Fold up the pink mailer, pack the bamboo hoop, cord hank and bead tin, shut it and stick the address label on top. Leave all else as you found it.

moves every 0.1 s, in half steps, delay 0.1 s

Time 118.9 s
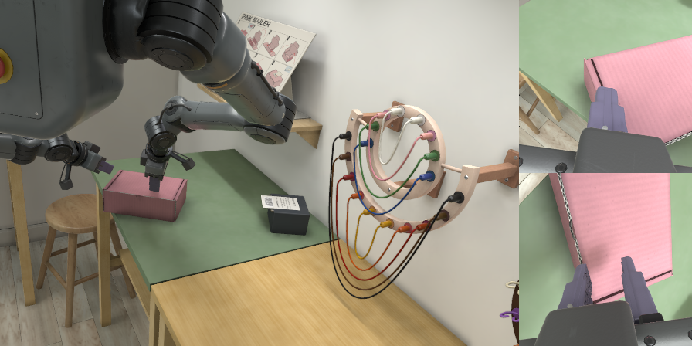C525 R444653536487588546505454589034e513571467 L405654552541560568584505446000e321597450

R572488491552492515500e585520383 L506500515495534544500
R583490495555498507500e557526389 L508502514492536543500
R593492499558506499500e530528407 L510498518493536544500
R601496503557516491500e507528434 L508498518494536546500
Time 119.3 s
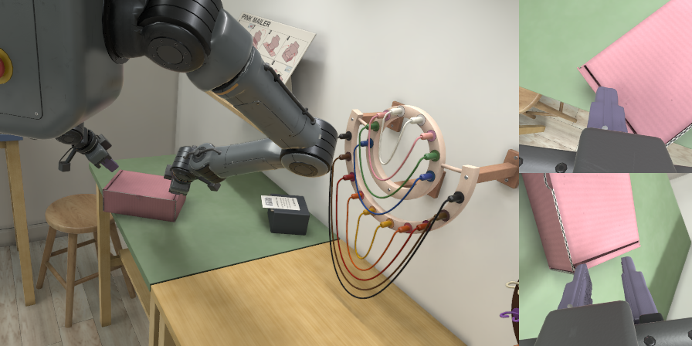C525 R460651535479563575506424565034e532575443 L407654555535576555561527425000e323592464

R606500503555524487500e486536456 L508498518494536546500
R604504504547532487500e466546471 L507498517492538547500
R602510504538542488500e448554481 L505496517492536547500
R599514508528552495500e433556491 L506496519494536546500
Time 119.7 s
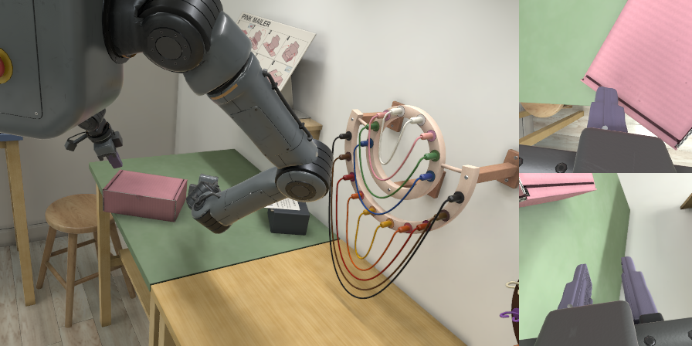C525 R483651535500532595508406532034e531582432 L409653559519588543524539411000e333586478

R591518509520556500500e426554501 L506496519493536544500
R586520509512558503500 L504496514494526533500
R583522506509560505500
R580522503507560506500
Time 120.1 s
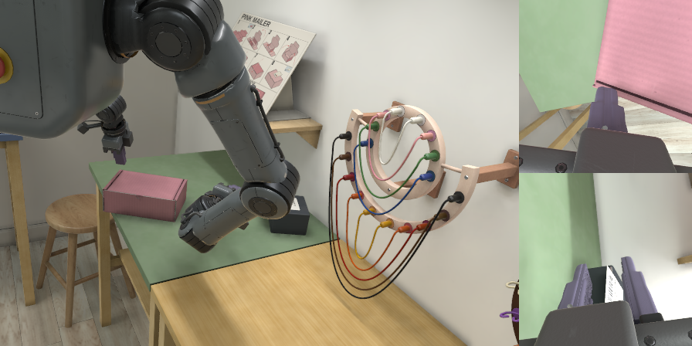C525 R503655537539520590518403514034e516593432 L410652563503593538493538408000e346578489

R574524501507558506500
R555516501506542504500
hold
R506502498500506500500
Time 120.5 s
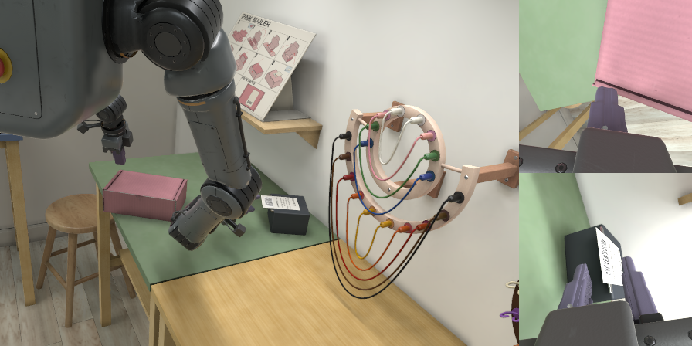C525 R516659538566518573524403502034e498599438 L410652563502593538494538408000e346578489

hold
hold
hold
hold
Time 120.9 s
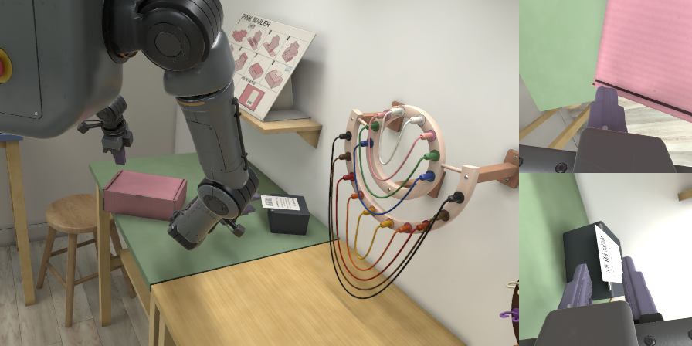C525 R516659538567518572524403502034e497599439 L410652563503593538494538408000e346578489

R517504514
R531508532
R540508542
R535510537
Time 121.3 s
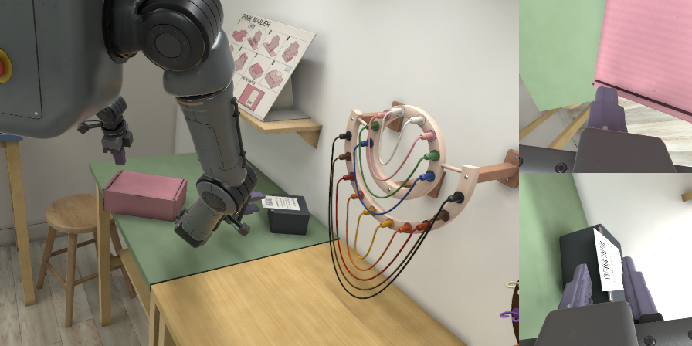C525 R521660542567518572524403502034e496598441 L410652563503593538494538408000e346578489

R519506520
hold
R502502499
R502502499498500501500
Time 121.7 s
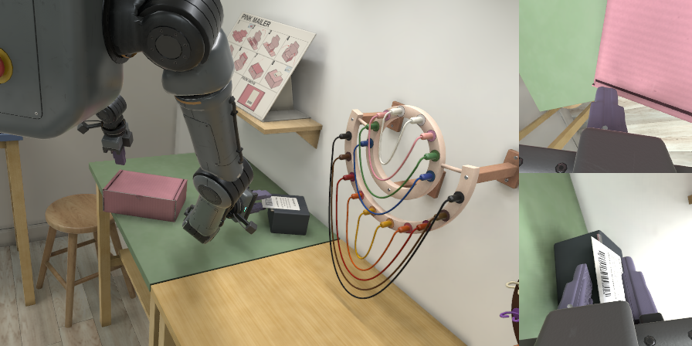C525 R524661546567518572524403502034e494597445 L410652562503593538494538408000e346578489

hold
hold
R500500500500500500466
hold
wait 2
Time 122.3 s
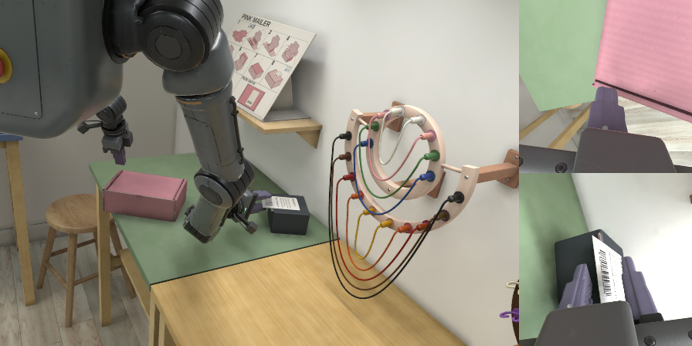C525 R525661546567519572524403502034e494597445 L410652562503593538494538408000e346578489

hold
hold
hold
hold
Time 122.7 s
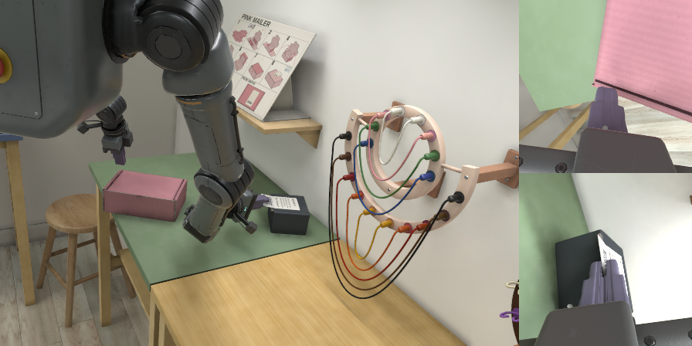C525 R524661546567518572524403502001e494597445 L410652562503593537494538408000e346578489

R497500499
R487480499
R469456498
R444448496e527494493
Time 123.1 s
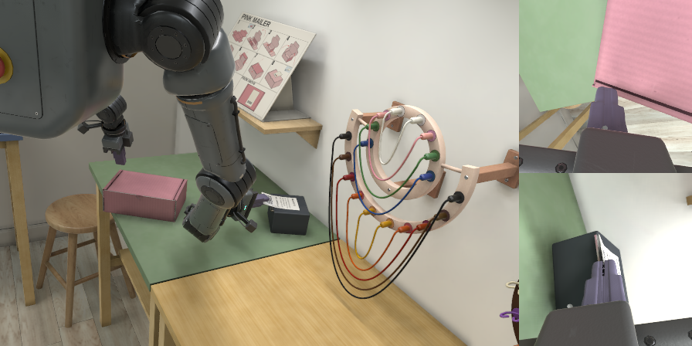C525 R523659546567518572524403502000e496597444 L410652563503593538494538408000e346578489

R423448494500498500500
R410456497502488499500
R407466496502478499500
R418480496500472500500
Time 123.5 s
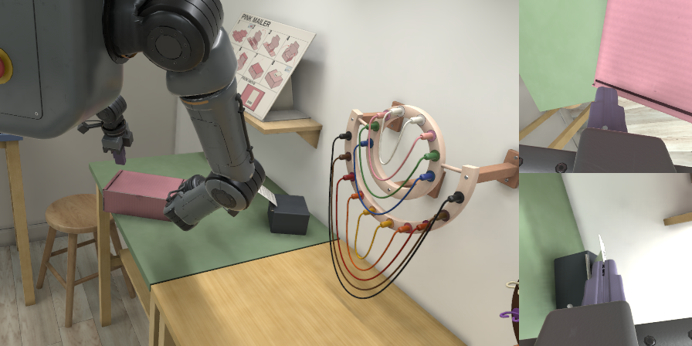C525 R507648545564519575524403503000e500597442 L410652563503593538494538408000e346578489

R428490500500468500500
R436496503500464500500
R437500501501462502500e538486492
R438500498501464502500e536484498
